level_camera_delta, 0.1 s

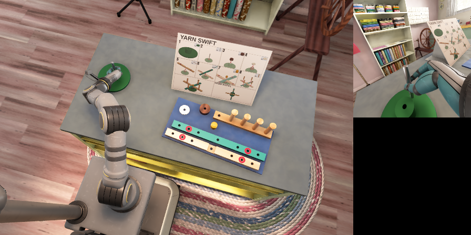R -302 1062 656, -25 56 79, 95 -1 30, 0, tips 13 31 104, 13 51 105, 6 37 53. Base. Camera 1184, 0 94 35, 100 0 0

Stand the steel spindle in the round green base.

R474509510500496500500t500508497i501493497m500500500 B500500500
